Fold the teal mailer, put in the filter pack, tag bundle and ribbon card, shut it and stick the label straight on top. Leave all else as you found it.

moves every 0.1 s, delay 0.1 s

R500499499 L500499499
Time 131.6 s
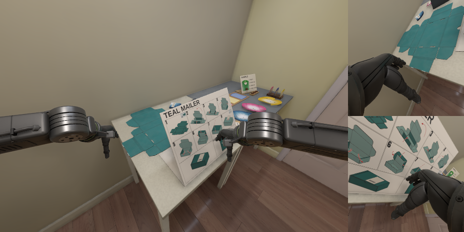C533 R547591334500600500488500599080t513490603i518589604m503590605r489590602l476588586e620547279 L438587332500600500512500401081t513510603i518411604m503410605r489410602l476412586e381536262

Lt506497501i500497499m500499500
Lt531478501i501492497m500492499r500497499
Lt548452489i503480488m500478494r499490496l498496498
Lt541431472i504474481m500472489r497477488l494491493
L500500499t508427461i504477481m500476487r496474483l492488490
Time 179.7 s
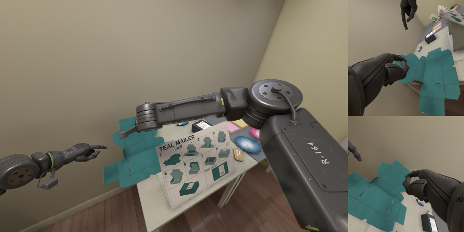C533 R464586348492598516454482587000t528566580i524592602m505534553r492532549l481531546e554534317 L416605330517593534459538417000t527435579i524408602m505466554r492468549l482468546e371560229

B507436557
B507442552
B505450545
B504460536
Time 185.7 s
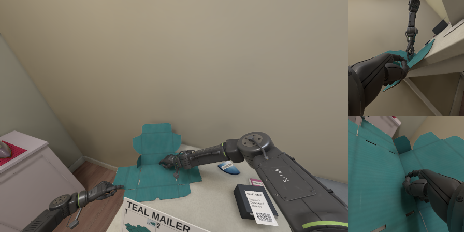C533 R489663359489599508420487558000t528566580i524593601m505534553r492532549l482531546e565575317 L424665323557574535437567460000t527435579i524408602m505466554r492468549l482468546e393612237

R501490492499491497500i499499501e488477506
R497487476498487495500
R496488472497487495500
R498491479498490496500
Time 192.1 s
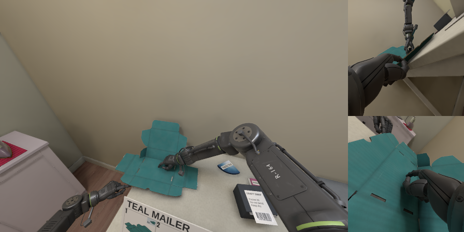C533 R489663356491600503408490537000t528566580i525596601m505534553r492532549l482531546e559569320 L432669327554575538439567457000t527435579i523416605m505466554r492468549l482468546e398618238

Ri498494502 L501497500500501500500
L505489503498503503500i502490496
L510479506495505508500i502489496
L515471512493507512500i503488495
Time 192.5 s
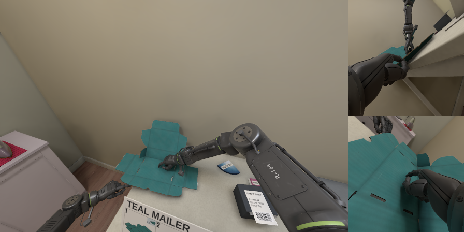C533 R489663356490599503408490537000t528566580i525595600m505534553r492532549l482531546e559569320 L432667328554576537437565458000t527435579i523414604m505466554r492468549l482468546e396616239

L517469518491508515500i502489495
Ri500491504 L516471524491507516500i500489495
Ri501490504 L515474530491507517500i500489495
L514480534491506518500i499490495e497477548
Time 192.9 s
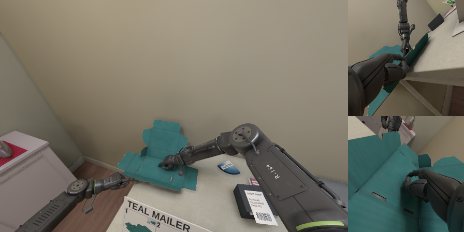C533 R489664356491600503408490538000t528566580i522596600m505534553r492532549l482531546e559569320 L437659332544586525425551458000t527435579i526409602m505466554r492468549l482468546e391609245

L514487538491504518500
Ri502490504 L513499538492502516500i498492496
Ri502489504 L512509535494501512500i497495498
Ri502488504 L508511524
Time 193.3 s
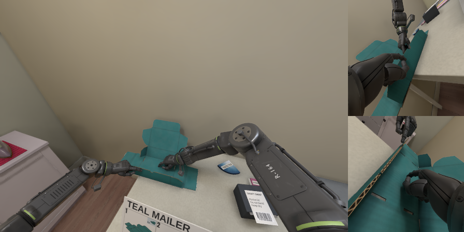C533 R489663356491600503408490538000t528566580i522596600m505534553r492532549l482531546e559568320 L440655343528595514414531459000t527435579i527404599m505466554r492468549l482468546e392603260

Ri502487505 L505507513i496498500
Ri502486505 L502502504500499502500
hold
Ri503487504 Li495497499
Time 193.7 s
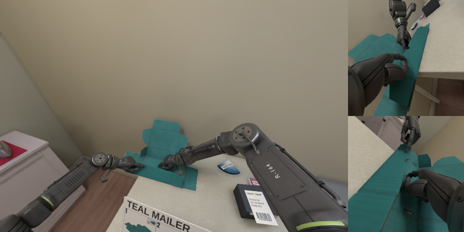C533 R489663356491600503408490538000t528566580i523595601m505534553r492532549l482531546e559568320 L442657349523597511412525459000t527435579i527404600m505466554r492468549l482468546e396603267

Li494498499
Ri503487504
Ri503486504 Li493499500
Li493498500
Ri503485504 L501502502i492499500
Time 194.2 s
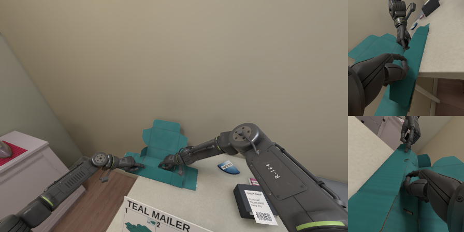C533 R489663356491600503408490538000t528566580i524595601m505534553r492532549l482531546e559568320 L442657349522597511412525459000t527435579i527405601m505466554r492468549l482468546e396603267

hold
Ri502484504 Li492501500
Li492501500
Ri502483504 L500501499i491501500
L494493484499501501500i491502501
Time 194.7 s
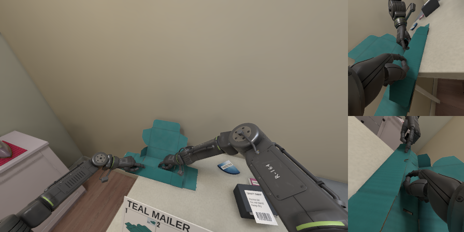C533 R489663356491600503408490538000t528566580i524594601m505534553r492532549l482531546e558568320 L442657349523597511412525459000t527435579i526405601m505466554r492468549l482468546e396603267

Ri502482504 L485487469499503501500
L469492464499507503500
Ri500482505 L454504471498511504500i498503501
L441511487498512505500i500502501
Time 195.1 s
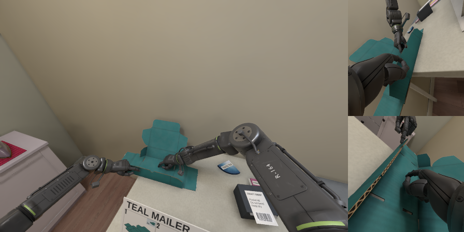C533 R489663356491600503408490538000t528566580i525594601m505534553r492532549l482531546e559568320 L436654339521597510410523464000t527435579i518407602m505466554r492468549l482468546e390601260

Ri500482505 L439510500497510505500i503501500
Ri500481505 L455505505498507504500i505500500e503491515
Li505499500e503494511
Li504499500
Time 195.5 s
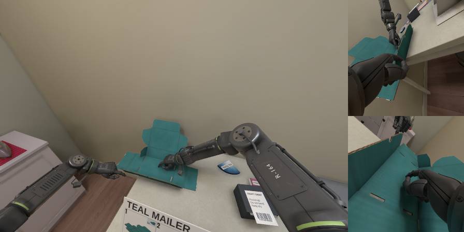C533 R489663356491600503408490538000t528566580i525593601m505534553r492532549l482531546e559568320 L418657338518598505405518473000t527435579i521408602m505466554r492468549l482468546e389599261

Ri500481505 Li502500500
hold
Ri500480504
Ri500481504
Ri500480504 L500500500
L500500501
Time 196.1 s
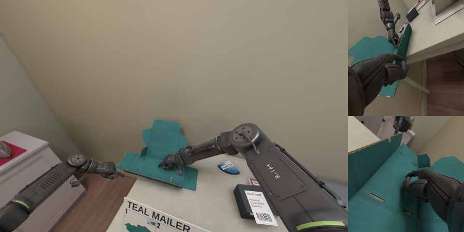C533 R489663356491599503408490538000t528566580i525593602m505534553r492532549l482531546e559569320 L417658338517598505405517474000t527435579i524408602m505466554r492468549l482468546e389598262

hold
hold
hold
hold
Le497492503
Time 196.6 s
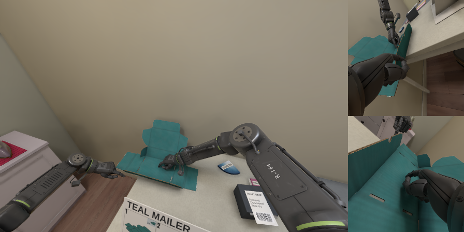C533 R489663356491599503408490538000t528566580i525593602m505534553r492532549l482531546e559569320 L417658339517598504405517474000t527435579i524408602m505466554r492468549l482468546e390598263

Le494485506
Ri499480504 L501499499e491477508
Le492476510
Le494476511
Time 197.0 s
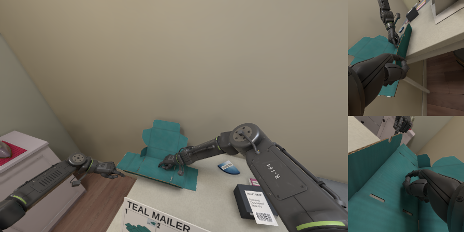C533 R489663356491599503408490538000t528566580i524593602m505534553r492532549l482531546e559569320 L417658339517598505405517474000t527435579i524408602m505466554r492468549l482468546e388594264

Ri500479505 Le496478511
Le497478512
L501499501e500480514
L503494513500502502500
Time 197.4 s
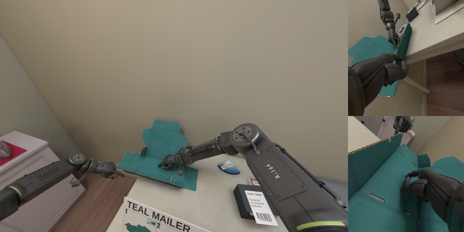C533 R489663356491599503408490538000t528566580i524593602m505534553r492532549l482531546e559568320 L417658339517598505405517474000t527435579i524408602m505466554r492468549l482468546e386586267

L507488528499504503500
L514485539499508503500
L521486543499511503500
Ri500479504 L531488535500514502500
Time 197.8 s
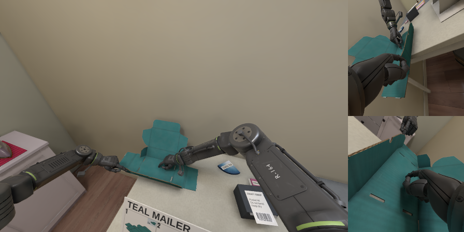C533 R489663356491599503408490538000t528566580i524593602m505534553r492532549l482531546e559569320 L419655348515599503403515479000t527435579i524408602m505466554r492468549l482468546e391583276

L539490525500515501500
L543494508501516500500
Ri499479504 L542497494500516500500i500497499
L535501479500515500500e498497500
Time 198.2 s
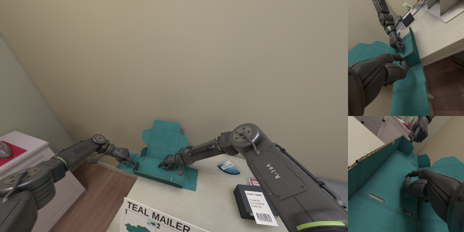C533 R489663356490599503408490538000t528566580i525592602m505534553r492532549l482531546e559569319 L431652356514599500401514497000t527435579i524410603m505466554r492468549l482468546e404584289

L527505471500512500500i500496498
L516505474500507500500
hold
hold
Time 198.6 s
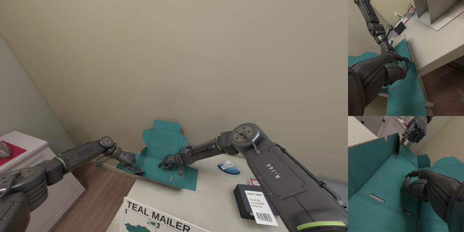C533 R489663356490599503408490538000t528566580i524592602m505534553r492532549l482531546e559568320 L440653348514599499401514510000t527435579i523407601m505466554r492468549l482468546e401583288

Li501499500
L501500499
Li501500500
Li501501500
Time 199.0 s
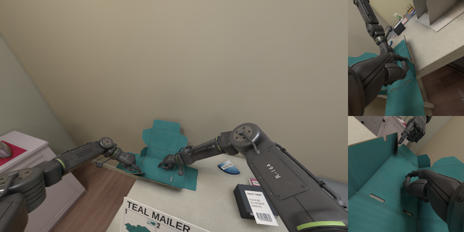C533 R489663356490599503408490538000t528566580i524592602m505534553r492532549l482531546e559568319 L440653347514599499402514510000t527435579i524406601m505466554r492468549l482468546e401583287

L500499501
L495496512500498500500i501501501
L488494524500495500500
L477494528500491500500i500502501
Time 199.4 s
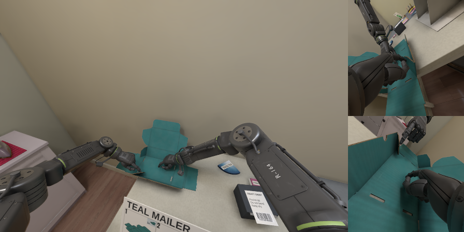C533 R489663356490599503408490538000t528566580i524592602m505534553r492532549l482531546e559568320 L439652349514599499401514509000t527435579i525406601m505466554r492468549l482468546e401583287

L468496524500488501500i500501500
L471494518501491502500
L480489514501497503500
L490485512501502504500
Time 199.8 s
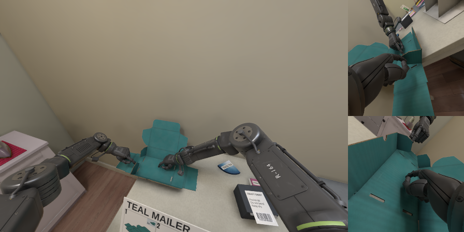C533 R489663356490599503408490538000t528566580i524592602m505534553r492532549l482531546e559568319 L429651357514599500401514498000t527435579i525408602m505466554r492468549l482468546e407584291

L496486509499504504500e529487520
L497483511500504505500e533482522
L503474515501505507500e532475522
L513466517502505509500i499500500e520471516
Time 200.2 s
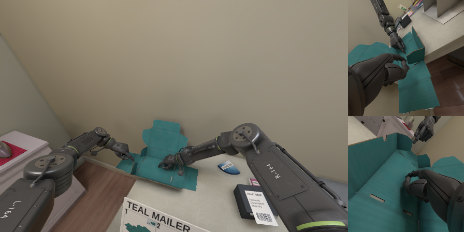C533 R489663356490599503408490538000t528566580i524592602m505534553r492532549l482531546e559568319 L427646361509600499400509502000t527435579i525407602m505466554r492468549l482468546e414580297

L530469509500503508500e499464506
L541476500500500506500e484466499
Ri499479504 L534485495
hold
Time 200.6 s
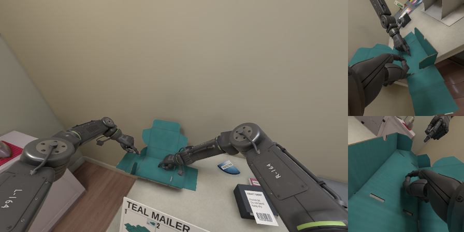C533 R489663355490599503408490538000t528566580i524593602m505534553r492532549l482531546e559568319 L436636365500600500400500505000t527435579i524407602m505466554r492468549l482468546e416568300

hold
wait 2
Lt500502503
Lt499514514i496501501m500500502
Lt494542527i493502502m500499504r500500501l500500501
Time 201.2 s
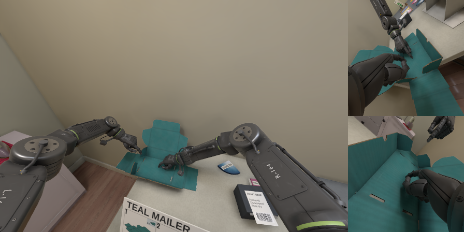C533 R489663355490599503408490538000t528566580i524592602m505534553r492532549l482531546e559568319 L439635364500600500400500505000t527435580i524407602m505466554r492468549l482468546e413566299

Lt489564522i492503502m501498507r500499504l500500502
Lt488556510i493503501l501499503
Ri500479504 Lt490538497m500498504r500499504l501499503
Lt495518496r500499503
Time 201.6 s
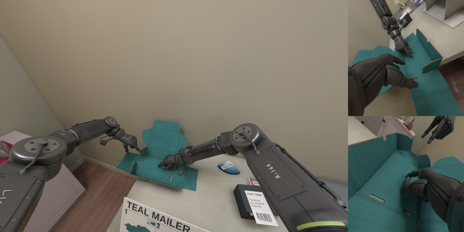C533 R489663355490599503408490538000t528566580i524592602m505534553r492532549l482531546e559568319 L439635364500600500400500505043t518493607i515410604m505465560r492468553l482468548e413566299

Lr500499501
Lt499501500i499501501m500500501r500499501
R503495496 Lt500492501i500506502
R504475495 Lt500490501i500511502
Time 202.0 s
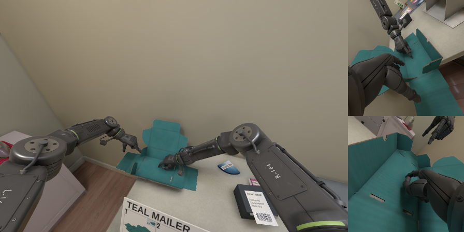C533 R489663355490599503408490538000t528566580i524592602m505534553r492532549l482531546e559568319 L439635364500600500400500505060t513510603i513411604m505464562r492467555l482467550e413566299

R511459491500502498500 L514502496500499500500t500490502i500510502m500500499r500500499
R521450484500504500500i499498500 L535505490500498500500t500502500i500500499m500499500r499500500e496503497
R530455474501506502500i501515497 L554508485500497500500t500503500i500496498e497508498
R535465465501507502500i501517497 L564509483500497500500t500501499i500495498m500500501r500500501e501513499
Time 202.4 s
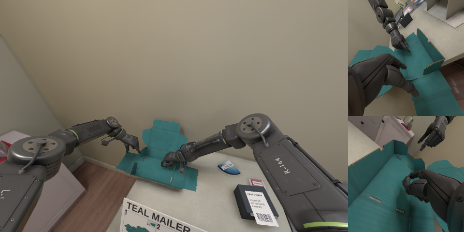C533 R492653353492600503409491540000t528565580i524574606m505534553r492532549l482531546e564558319 L443636363500600500400500504044t513501606i513424607m505464562r492466555l482467550e413565298

R536478457501507502500i500512498 L560518485501497500500i500497498e509518503
R536488452501507502500i499506498 L550534487501498501500t500497499i500497498
R535493448501507502500 L536547490i500497498
R535496446501507502500 L524553492500500501500t500494501i500499500m500500499
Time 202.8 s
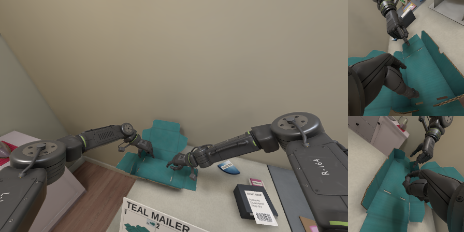C533 R504643341490599506412488547000t528566580i524591603m505534553r492532549l482531546e585555313 L462642359499600500400499500045t513501605i513423607m505463563r492466556l482467550e413570299

R529502444500506502500e545523466 L514547495t501479500i501516500m500500497r500500498l500500498
R521513443500505501500e533528471 L507538496t500501500i500496498m500500499r500500499l500500501
R511526455500504501500e517533481 L502525498i499493497m500500501r500500501l500500501
R504537476500503500500 Lt499511499i499490498r500500501l500500501
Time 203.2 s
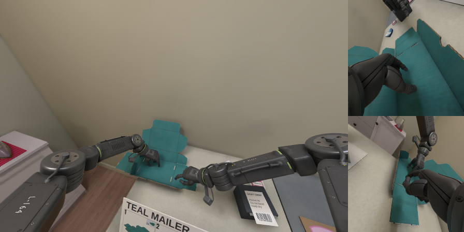C533 R514644322488599507416486553000t528566580i524592602m505534553r492532549l482531546e602564301 L469659358498600499400498501029t513489605i513431607m505463561r492466555l482467549e421581300

R500535495 Li499491499
R499523503 Li500491499
Li500490499
R500502501 Li499489499
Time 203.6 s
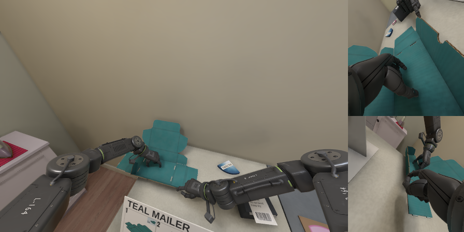C533 R515655318488599508418486555000t528566580i524592602m505534553r492532549l482531546e603574300 L469661359501600500400501500042t513500604i513428606m505463562r492466556l482467550e423583301

L501509498i498488498
Li498487498
Li498485498
Li499484498
Li499483498
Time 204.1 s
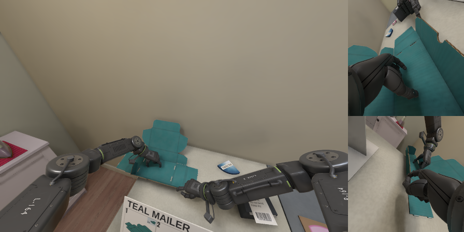C533 R515656318488599508418486555000t528566580i524592602m505534553r492532549l482531546e603575300 L469661359501600500400501501042t512500604i513427605m505463562r492466556l482467550e423583301

R501500501 Li499484497
R503497513500499500500 Li500499500
R504493530500498500500 Lt500486501i501515503m500500499r500500499l500500499
R499490544500495500500 Lt501474500i502528503m500500497r500500498l501500498
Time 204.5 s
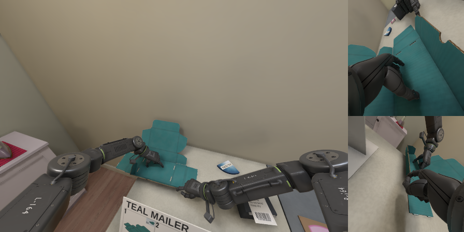C533 R515655318488599508418486555000t528566580i524592602m505534553r492532549l482531546e602574300 L469661358498600500400498500054t513504604i512411603m505463562r492466556l482467550e423583301

R491490550500493500500 Lt502462497i503541501r500500497
R476491542500491500500 Li503539499m500500497l501500498
R462493530500491500500i500501500 Lt501481498i502529498m500500497r500500498l501500498
R454498510500491500500 Lt499522502i501500499m500500503r500500502l500500501
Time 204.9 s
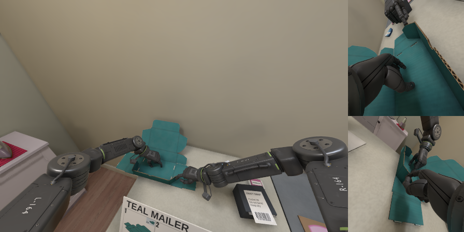C533 R513653334488599507414486549000t528566580i524590602m505534553r492532549l482531546e595567307 L470660359500600500400500500017t514474603i512425606m505463559r492467553l483467548e423583301

R453504493500492500500i500502500e461503521 Lt498531503i500492499r500500502
R464506487500494500500i500504499e473507513 Lt499525501i501491499
Lt499528500i501492499r500500501l500500501
R492501496i501503499 Lt498530498i500495499l500500501
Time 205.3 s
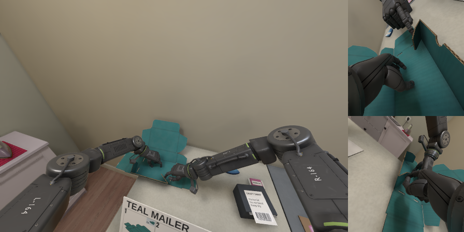C533 R499653334487599505409486540000t528566580i524591603m505534553r492532549l482531546e582566314 L470660359500600500400500500024t514480604i513423605m505463562r492467554l482467549e423583301

Ri501503499 Lt498530497i499500500
Ri501503499 Lt498528496i499502501
Ri501503499 Lt500505499i500505501
Lt500491502i500508502
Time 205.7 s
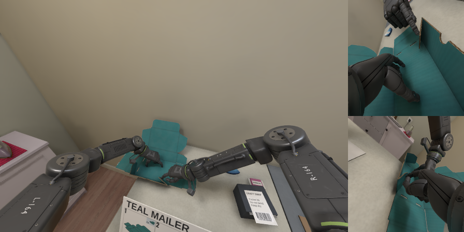C533 R497653333487599505409486539000t528566580i524595602m505534553r492532549l482531546e582566315 L469660358500600500400500500059t512511602i512415604m505463562r492467555l482467550e423583300

R502500500i501500499 Lt500488502i500510502
R510498505500501500500i501498500 Lt500488502i500511502
R522495513500503500500i501499500 Lt501488501i501512502
R534494513500505500500i501498500 Lt501488501i501513502
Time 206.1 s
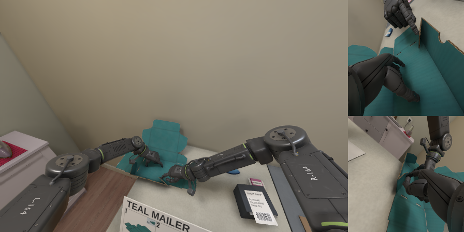C533 R497652333487599505409486540000t528566580i524595601m505534553r492532549l482531546e582566314 L469661358500600500400500500055t512507603i512415604m505463562r492467555l482467550e423583300

R542496508500507500500i500497500 Lt501488501i501514502
R546499504499507498500i499498501 Lt501489501i501515502
R548501507497506494500i499499501 Lt501489501i501516502
R543501511496504492500 Li501516502
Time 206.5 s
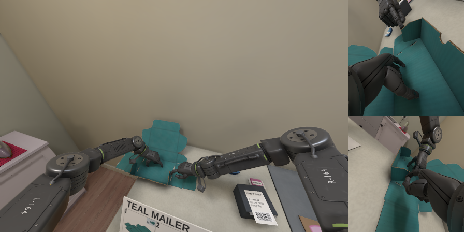C533 R510651337487599506412486546000t528566580i525593601m505534553r492532549l482531546e592564310 L469660358499600500400499500049t513502604i513417604m505463562r492467555l482467550e423583301

R537501515496503492500 Li501516502
R532500516496502492500 Li500517502
R526500514496502493500e492480504
R516499509e497488501 Li501518501
